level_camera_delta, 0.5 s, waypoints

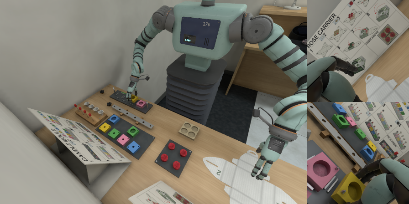R -159 616 722, 0 100 0, -55 0 -84, 45, tips 12 10 104, 18 68 106, 3 68 105. L 339 485 211, 0 100 0, 56 0 83, 81, tips 13 10 103, 18 -89 104, 3 -89 105. Base. Camera 1467, -2 67 74, 100 3 0

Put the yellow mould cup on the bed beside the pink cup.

R500502499500500500485t501515498i499490499m500494499 L500500500 B500500500
